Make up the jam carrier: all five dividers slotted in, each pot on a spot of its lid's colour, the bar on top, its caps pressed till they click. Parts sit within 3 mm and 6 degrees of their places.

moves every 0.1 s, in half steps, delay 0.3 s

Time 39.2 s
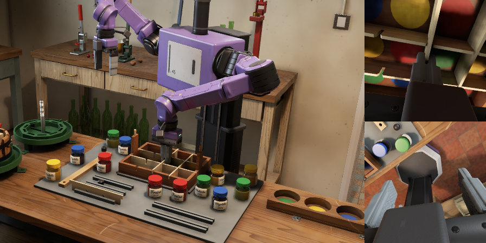C522 R434626688500600500435500576094e425562771 L496689625500600500590500457003e567598597

hold
L502502499500500500517
hold
hold
L500500500
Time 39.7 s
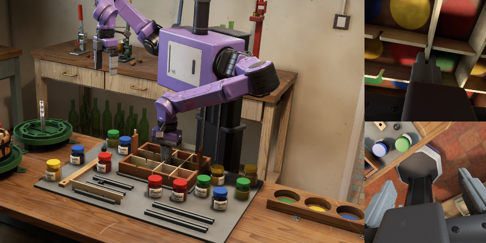C522 R434626688500600500435500576094e425562771 L496690625500600500590500457003e567599597

L497494499
L493470494500494500500
L485444487500488500500
L469440472500474500500
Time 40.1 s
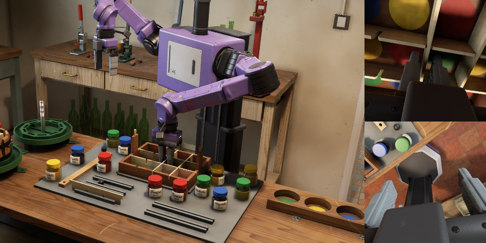C522 R434626688500600500435500576094e425562771 L496690625500600500590500457020e567599597

L455452459500462500500
L443472449500454500500
L438486443500448500516e452490501
L434494440500446500500
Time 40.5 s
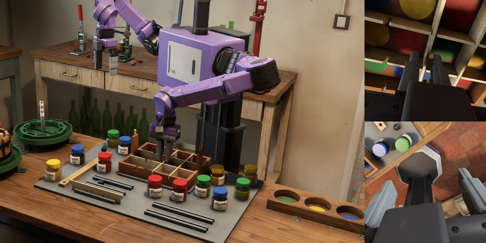C522 R434626688500600500435500576094e425562771 L494683623500600500593500464020e568596598

L436496439500446500500
L437498441500446500500
L434496440500446500500
L434498440500446500500
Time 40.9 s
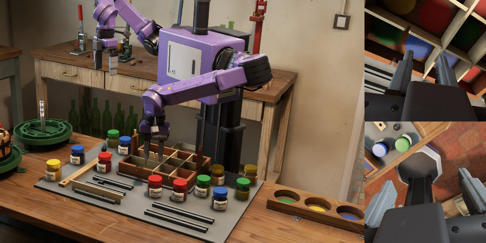C522 R434626688500600500435500576094e425562771 L484681613501600500600499493036e559593598

L434498440498446501500e443502507
L434498440498444501500
L434498440498444501500
L434498440498446501500
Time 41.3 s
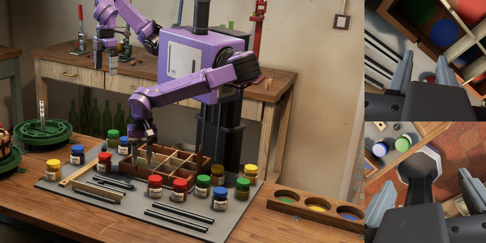C522 R434626688500600500435500576094e425562771 L474680604501600501598499522036e550592599

L435498442498446501500
L434498440498446501500
L435498442499446503500
L436498439499446503500
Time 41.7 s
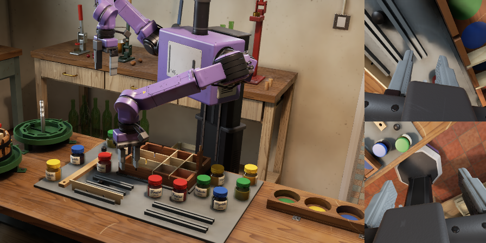C522 R434626688500600500435500576094e425562771 L465680596501600500589499545036e543593600

L436496439499446503500e431530521
L436498439500446500500
L435498442500446500500
L441498446500450500500
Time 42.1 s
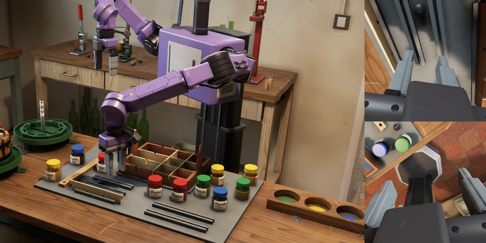C522 R434626688500600500435500576094e425562771 L454680586500600500570499571036e530595604

L450498455498458501500
L466498470498470501500
hold
L492500493
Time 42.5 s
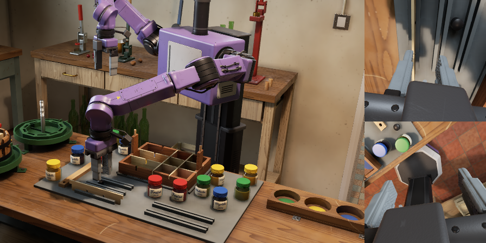C522 R434626688500600500435500576094e425562771 L446680579501600501551499586036e522600608

hold
hold
hold
L500520500500500500486
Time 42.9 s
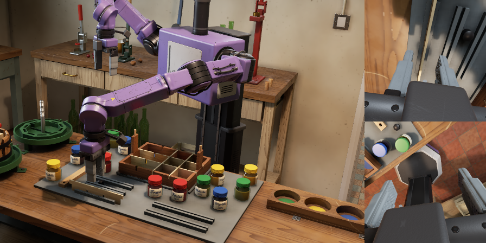C522 R434626688500600500435500576094e425562771 L443680576500600500542499591036e516604611

L500542500
L500562500
L500568500
L500556500
L501540502
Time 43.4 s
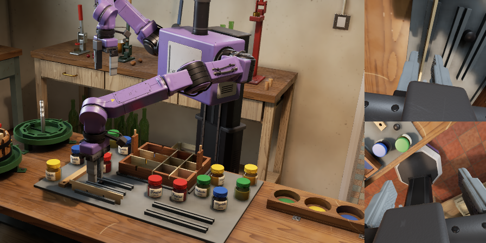C522 R434626688500600500435500576094e425562771 L443683576501600500542499591022e515607612

L501522502
L500510500
hold
hold
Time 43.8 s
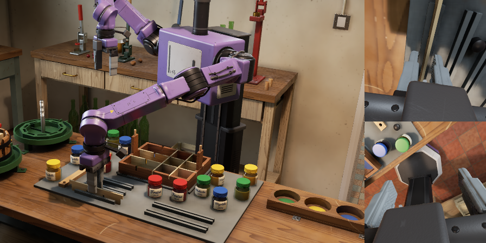C522 R434626688500600500435500576094e425562771 L443691576501600501542499591022e513611613

hold
L500500500500500500478
hold
hold
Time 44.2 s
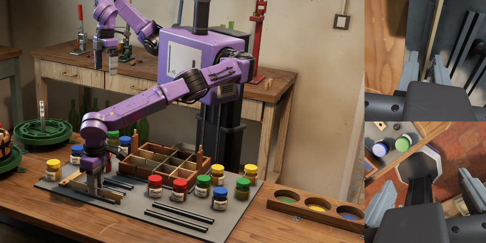C522 R434626688500600500435500576094e425562771 L443692576500600500542499591022e513612613

hold
L500496500
L500482500
L500462500
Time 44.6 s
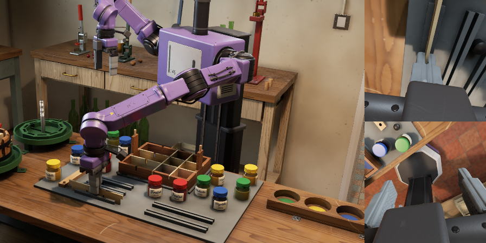C522 R434626688500600500435500576094e425562771 L443692576500600500542499591003e513612613

L504428503500498500500
L507402510498492501500e529432477
L519408526500478500500
L532432545500464500500
L543458559502454499500
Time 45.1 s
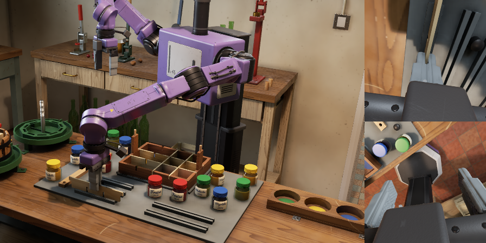C522 R434626688500600500435500576094e425562771 L443686576500600500542500591003e515606612

L548476566502448499500
L550482569502446499500
L551486571502444499500e551440491
L551486571502444499500
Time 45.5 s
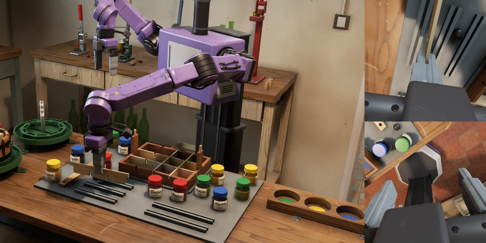C522 R434626688500600500435500576094e425562771 L447676582500600500526500597003e524594608

L551488571502444499500
L549490572502444499500
L550494569502444499500
L550496569502444499500
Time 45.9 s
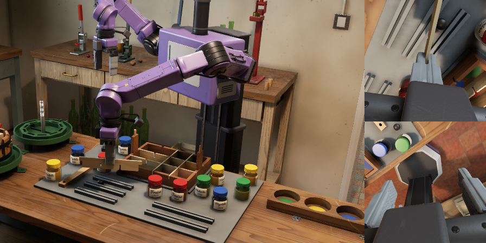C522 R434626688500600500435500576094e425562771 L454673592500600500497500600003e531584607

L550498569499444498500e526452517
L550500569499444498500e522452518
L550500569499446498500
L550500569502446499500
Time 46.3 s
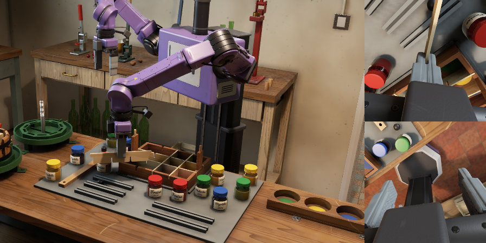C522 R434626688500600500435500576094e425562771 L461672601500600500472500596003e535578608

L550500569502446499500
L548500570502444499500
L547502568500444500500
L549510567500444500500e501458539
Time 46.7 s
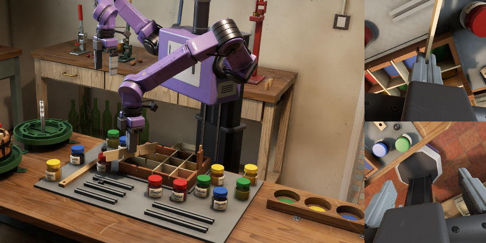C522 R434626688500600500435500576094e425562771 L468672612500600499446501584003e538570612

L549520567500446500500e494464538
L545528563502450499500
L538532553502458499500
L526524536502470499500
